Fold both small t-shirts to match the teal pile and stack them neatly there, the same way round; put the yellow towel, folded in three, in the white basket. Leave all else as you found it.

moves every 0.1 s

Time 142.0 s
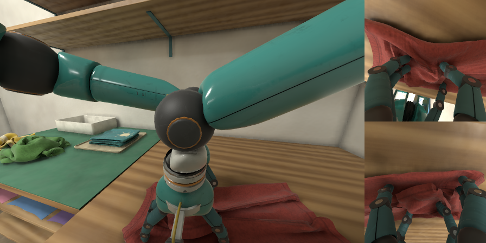C514 R501566293500599515401498513126t500424645i512574646m488574646e566475269 L506564309497598483600504507060t500539646i512462646m488462647e436490304 E518514

Rt500501500
hold
Rt500502500
hold
Rt500502501i500500501 L500500501
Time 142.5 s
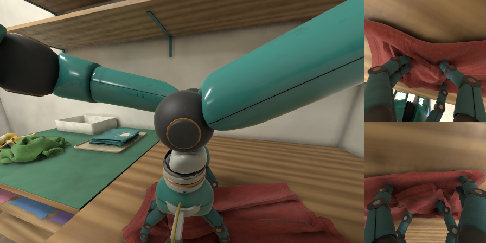C514 R501566293500599515401498513126t500424645i512575646m488574646e566475269 L506565309497598483600504507060t500539646i512462646m488462647e436491304 E518514

R500504500 L500501501
L501501502500501500500
R500505500 L501502504500502500500
Rt500503502 L501501505500503500500t500501500
Ri500498501 L502501506501504500500
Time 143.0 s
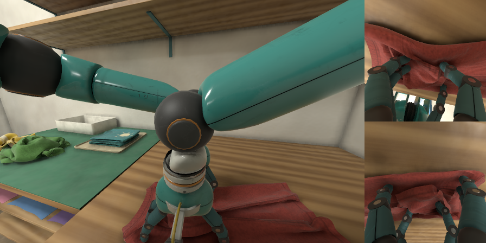C514 R501566293500599515401498513126t500424645i512575647m488574646e566475269 L506566310496598483600504504060t500539646i512462646m488462647e437491304 E518514

Rt500504502 L502501507501504500500
L502501508501504500500
Ri500498500 L502500508501504499500
Rt500504501 L502500508502504499500
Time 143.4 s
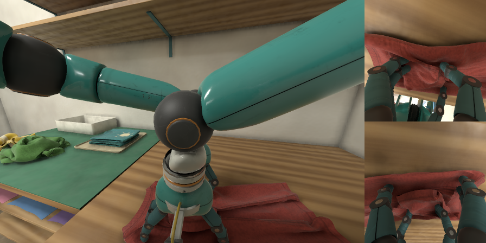C514 R501566293500599515401498513126t500424645i512575647m488574646e566475269 L507566313496599484600504498061t500539646i512462646m488462647e438491304 E518514

L502501508502504500500
Ri500497501 L502501508501504500500i500500501
Rt500505502 L502501508501504500500
L502501508501504500500
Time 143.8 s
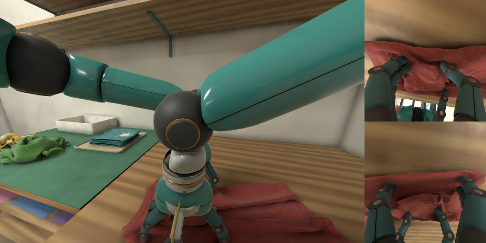C514 R501566293500599515401498513126t500424645i512575646m488574646e566475269 L508566316495599487600504492061t500539646i512461647m488462647e440490304 E518514

L502501508502504500500i500501500
Ri500496502 L502501509502504500500
Rt500506503 L502501508501504500500
L501501508501503500500
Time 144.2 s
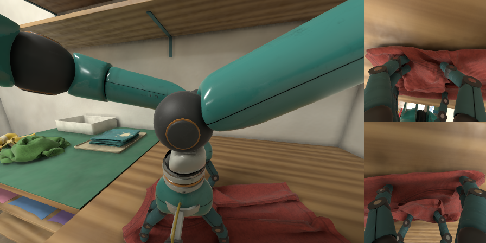C514 R501566293500599515401498513126t500424645i512575646m488574646e566475269 L508566319495599489599504486061t500539646i512462647m488462647e442490304 E518514

Ri500495502 L501501507501502499500
Rt500506502 L501501506501502499500
hold
Rt500506502i500495502 L500500503
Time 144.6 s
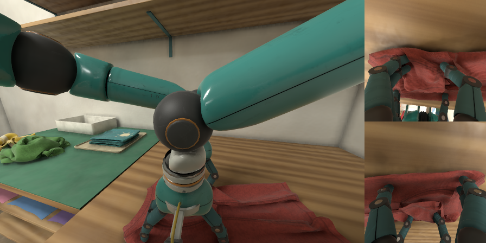C514 R501566293500599515401499513126t500424645i512575646m488574646e566475269 L509566321495599490599503483061t500539646i512462647m488462647e442490304 E518514

Rt500506502
Li500500499
Ri500494502 Lt500500499
R500504500t500508501i500492501m500495500 L500500500t500496500i500504500m500504500
R500500500t500514501i500486501m500487501 L500496498t500488500i500512500m500512500
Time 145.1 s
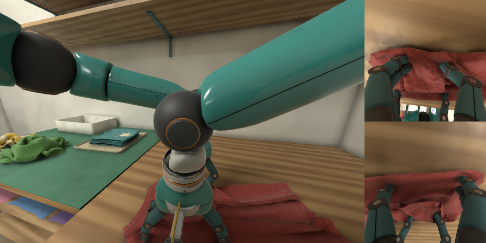C514 R501566293500599515401498513126t500427645i512572646m488571646e566475269 L509566321495599490599503483057t500538645i512464646m488463647e442490304 E518514

R501495499t500513500m500487500 L499491496m500512500
R500487499t500511500i500488500m500488500 L499486495t500495500i500503500m500503500
R501481500499499500500t500507500i500489500m500489500 L499484495501500500500t500489497i500508498m500509498
R505477498497498500500t500505500i500489500m500488500 L502482497502498500500t500479493i500516496m500517495
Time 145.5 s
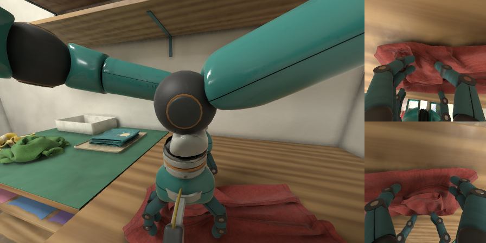C514 R502560293500599513401499512098t500441646i512556647m488556647e567472268 L508559320495600492599503484034t500525644i512474646m488474646e440487304 E518514

R511476494496497500500t500505500i500489500m500488500 L505481501502495499500t500472489i500523493m500523493
R518476491495496500500t500506500i500489500m500489500 L510480504503495499500t500504502i500499501m500499501
R523478488494496500500t500507500i500489500m500488500e524481491 L513482505503495499500
R521484489496497500500t500508500i500488500m500488500 L512488504502496499500t500517507
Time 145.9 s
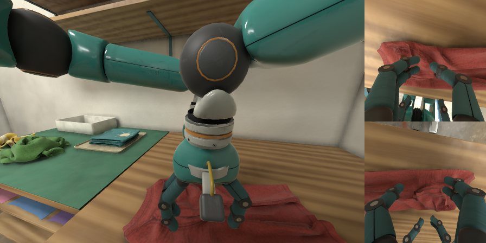C514 R510550288499600507400499507078t500448646i512543647m488542647e575465266 L513551321498600496600502491025t500521644i512479645m488480646e442483305 E518514

R510493495498498500500t500509500i500488500m500488500
Rt500509500i500488500m500488500 Li500498501
R499501500t500509500i500488500m500488500
Rt500509500i500489500m500495500
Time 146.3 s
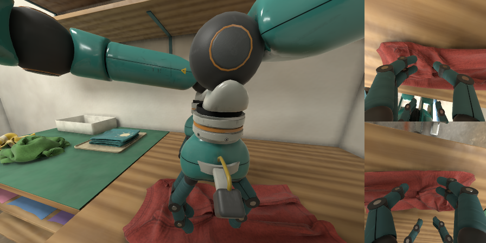C514 R511549287499600506400499506054t500458646i512530647m488528647e578463265 L513551322498600496600502492032t500525645i512476646m488477646e443482305 E518514

Rt500511500i500494500m500495500
Rt500512500i500496500m500497500
Rt500512500
Rt500507498i500493498m500493498
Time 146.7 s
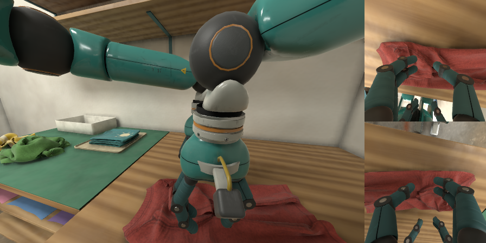C514 R511549287499600506400499506036t500472646i512524647m488525647e578463265 L513551322498600496600502492032t500525645i512476647m488477646e443482305 E518514

R500500500t500501500i500499500m500499500 L500500500
R501500500t500505499i500497499m500497499 L501500500
R505500500500499500500t500502501i500503501m500502501 L504500500500499500500
R509500500500498500500t500502500 L507500499500498500500
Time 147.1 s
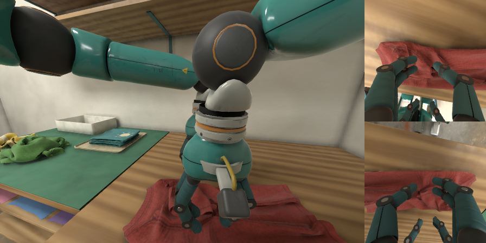C514 R512549287499600506400499505030t500475645i512522646m488522646e579463264 L514551322498600496600502493032t500525645i512476647m488477646e443482305 E518514

R515500500499497500500 L512499499501497500500
R520500500499496500500i500501500 L515499499501496500500
R525500500499495500500 L519499499501495500500
R529500500499495500500 L522498498501494500500
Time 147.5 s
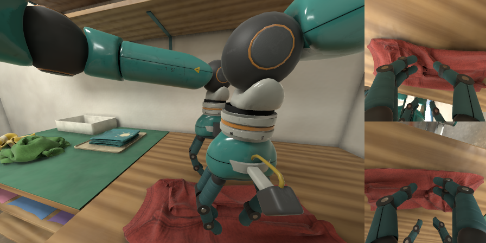C514 R522549287499600504400499498032t500475645i512524647m488523647e586463261 L521550321498600497600502500032t500525645i512476647m488477646e449482304 E518514

R530500500498495499500 L523498498501494499500
R530500499498494499500 L522498498501494499500
R529499500499494500500 L522498498501494500500
R529499500499495500500e520495486 L523498498501494500500
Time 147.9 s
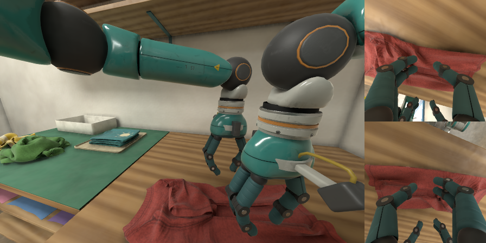C514 R534549287499600503400499490032t500475645i512524647m488523647e596462256 L531549320499600498600501509032t500525645i512476647m488477646e458482302 E518514

R529499500499495500500 L523499498501494499500
R528499500499494499500 L521498499501494499500
R525500500499495499500 L519498499501495500500
R522500500499496499500 L517499499501495500500
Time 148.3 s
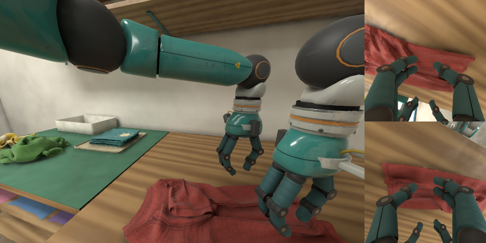C514 R546549287500600501402500483032t500475645i512524647m488523647e603461250 L540549320499600499599501517032t500525645i512476647m488477646e468482299 E518514

R516500500499497500500 L512500499
R511500500499498500500 L508499499501498499500
R505500500 L504499500
hold
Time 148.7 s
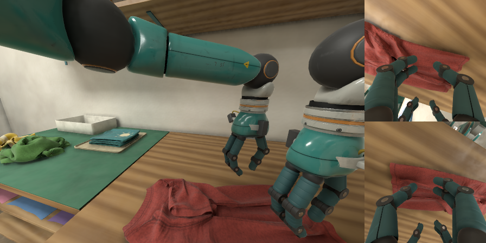C514 R550548287500600500402500480032t500475645i512524647m488523647e606461247 L543548319500600500598500520032t500525645i512476647m488477646e471482298 E518514

R500500500 L500500500
hold
B501500498
B506502488
B515504471
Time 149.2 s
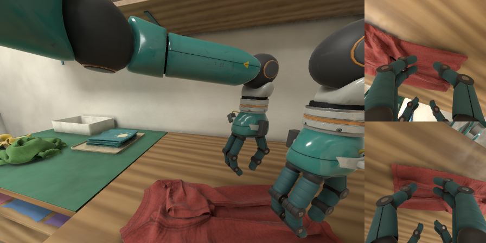C514 R550548287500600500402500480032t500475645i512524647m488523647e605461248 L543548319500600500598500520032t500525645i512476647m488477646e470482298 E518514

B524506453
B529507442
B530507440
B528506446
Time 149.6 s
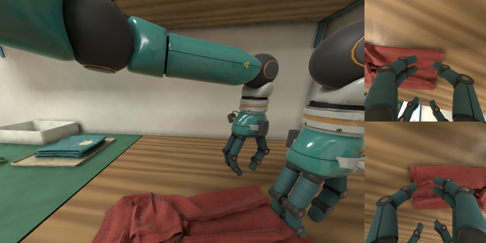C514 R550548287500600500402500480032t500475645i512524647m488523647e605461248 L543548319500600500598500520032t500525645i512476647m488477646e469482296 E517514

B521505459
B511503477
hold
hold
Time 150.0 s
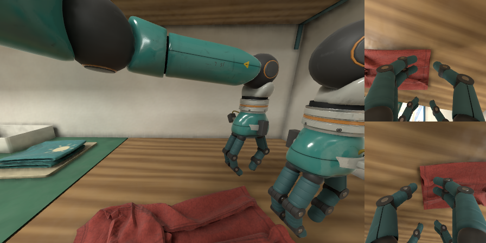C514 R550548287500600500402500480032t500475645i512524647m488523647e606461247 L543548319500600500598500520032t500525645i512476647m488477646e471482298 E517514

hold
hold
hold
hold
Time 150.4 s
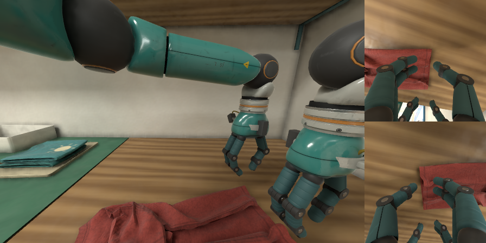C514 R550549287500600500402500480032t500475645i512524647m488523647e606461247 L543549319500600500598500520032t500525645i512476647m488477646e471482298 E518514

hold
hold
hold
hold
R500503500500500501500 L501503500500500501500
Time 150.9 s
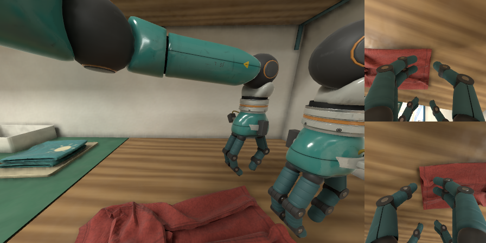C514 R550549287500600500402500480032t500475645i512524647m488523647e606461247 L543548319500600500598500520032t500525645i512476647m488477646e471482298 E517514

R501505499500500502500 L501505499500500502500
R502509498499500503500 L502509498499500503500
R502511498499500503500 L503511498499500504500
R502514499499500504500 L503515498499499505500
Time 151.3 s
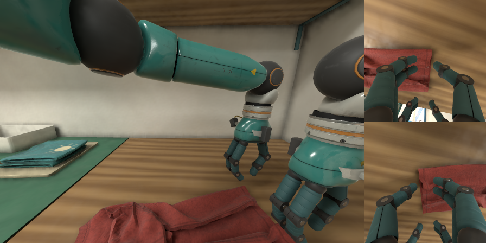C514 R550553287496600499402495480032t500475645i512524647m488523647e607464246 L544553319495600499598505520032t500525645i512476647m488477646e475483296 E518514

R503516499499499505500 L503516498499499505500
R502518499499500506500 L503517499499500505500
R501518499499500505500 L502517499500500505500
R501517499 L501518500500500504500
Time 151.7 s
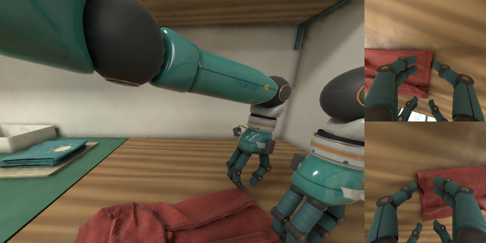C514 R551560286488599497403488480032t500475645i512524647m488523647e610469245 L544560318488599498597512520032t500525645i512476647m488477646e483487290 E518514

R500517499500500501500 L500518500
R500515500 L500516500500500500500
R500513500 L500514500
R500510500 L500510500
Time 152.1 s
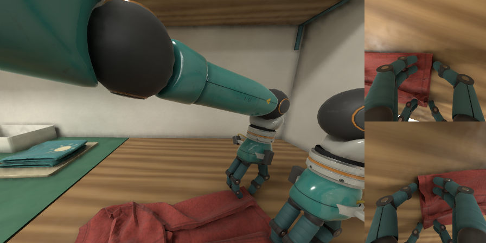C514 R551566286488599497403488480031t500475645i512524647m488523647e609474245 L544566318487599497597513520032t500525645i512476647m488477646e487491287 E518514

R499507500 L500507500
R499505500 L500505500
R499505500t500499501
Lt500502501
hold
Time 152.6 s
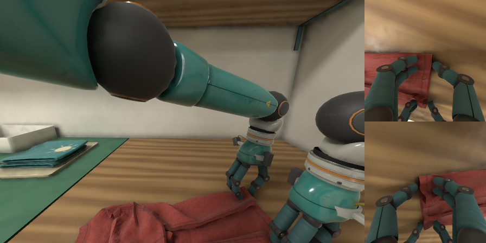C514 R551567287489599498403489480031t500476644i512524647m488524647e609474246 L545567319488599498597512520030t500523645i512476647m488477646e487492286 E518514

Rt500500502i500497500m500497500 Lt500500501i500502500m500502500
Rt500503501i500495500m500495500 Lt500497501i500505500m500504500
Ri500495500m500495500
Rt500504501i500495500m500494500 Lt500497501i500505500m500504500
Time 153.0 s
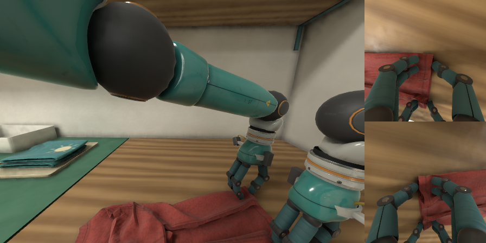C514 R552566287489599498403489480026t500477645i512520647m488520647e609474246 L545567319488599498597512520025t500522645i512480647m488480646e487491287 E518514

Ri500495500m500494500 Lt500496500i500505500m500504500
Rt500504501i500495500m500494500 Li500505500m500504500
Rt500505500i500495500m500494500 Lt500496500i500505500m500504500
Rt500505500i500495500m500494500 Li500505500m500504501
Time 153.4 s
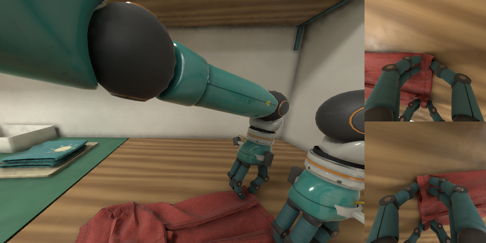C514 R551566287489599498403489480018t500480646i512515647m488514647e609474246 L545567318488599498597512520018t500519645i512485647m488484646e487491287 E518514

Rt500505500i500495500m500494500 Lt500497501i500505500m500504501
Rt500505500i500494500m500493499 Lt500497501i500506500m500505500
Rt500505500i500494500m500493499 Lt500496501i500506500m500506500
Rt500505500i500494499m500493499 Lt500495500i500506499m500506499
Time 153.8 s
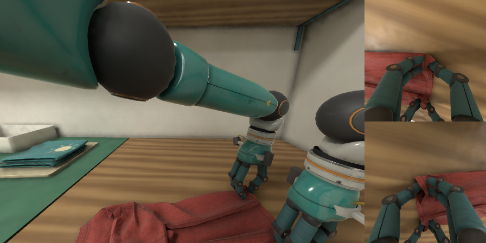C514 R551566287488599498403488480009t500484646i512510647m488509647e609474246 L545567318488599498597512520010t500516646i512490647m488488647e487491287 E518514

Rt500505500i500494500 Lt500495500i500506500m500506500
Rt500506500i500494500m500499500 Lt500494500i500506500m500506500
Ri500494500 Li500506500m500506500
Rt500506499i500498499 Lt500494499i500508499m500507499
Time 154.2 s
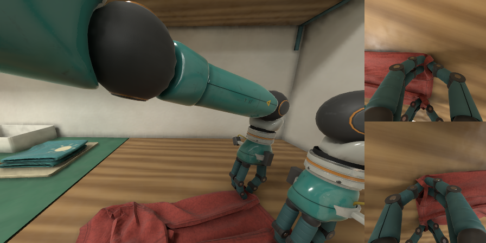C514 R551566287488599498403487480002t500488646i512506647m488507647e609474246 L545567318488599498597513520004t500513647i512493648m488492648e487491287 E518514

Rt500506499 L500505500t500495498i500505498m500504498
Rt500506499 Lt500485493i500513494m500512495
Rt500506500 Lt500476487i500520489m500519490
Rt500504498i500496499m500497499 Lt500472483i500524487m500522488
Rt500514493i500488495m500488495
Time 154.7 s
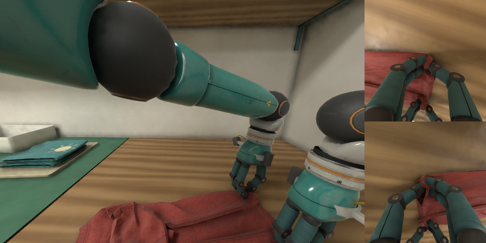C514 R551566287488599498403487480000t500492646i512508647m488508647e609474246 L545567318487599498597513520000t500510645i512495647m488495646e488491286 E518514

Rt500523486i500480491m500480491 Lt500473484i500523487m500521489
Rt500527483i500477488m500478489
hold
Rt500525484
Ri500479489
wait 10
R501502499500500498500 L500501500500500498500
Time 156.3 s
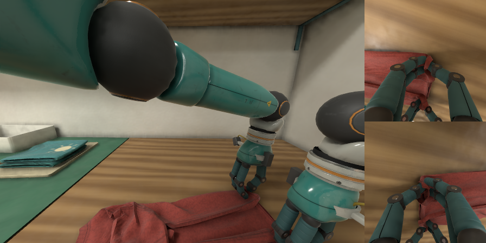C514 R551566287487599498403487480000t500493645i512505646m488506646e609475246 L545567318487599498597513520000t500509645i512495647m488495646e488491286 E518514

R500498499500500496500e495493505 L499498500500500496500
R498494499500500494500e492489507 L497494500501500494500
R496489499501500493500 L494488499501500493500
R494485498502500493500 L492485498502500492500
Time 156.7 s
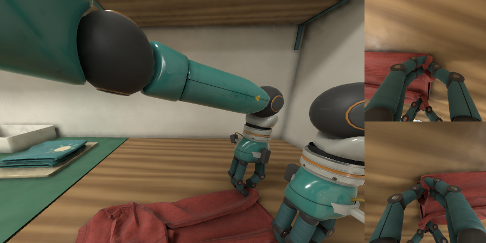C514 R550564286495600499402495480000t500493645i512505646m488506646e606471248 L543564318495600499598505520000t500509645i512495647m488496645e478489293 E517514

R492485498501500493500 L491484497502500493500
R491485498501500495500 L490484497501500494500
R489484498500500497500 L490484498501500496500
R489485497500501497500 L489485497501500497500
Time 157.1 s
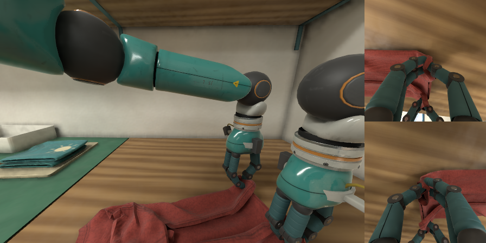C514 R546557285502600501402502480000t500493645i512505646m488506646e603466250 L540557317504600502598496520000t500509645i512495647m488496645e465486300 E518514

R488485497500501497500 L488485497502501496500
R487486497500500498500 L486486497502501496500
R486486498500500498500 L486487497501500497500
R485487497500500497500 L485488497501500497500
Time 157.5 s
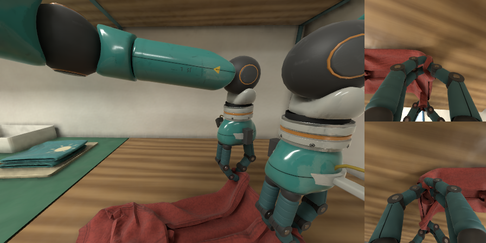C514 R541550284506600501402506480000t500493645i512505646m488506646e599462253 L534550316509599505598490519000t500509645i512495647m488496645e455482303 E518514

R484488496500501497500 L484488496502500497500
R485490496 L484490496501500497500
R486491497500500499500e488491507 L486492497501501497500
R490494498500500499500 L490495498
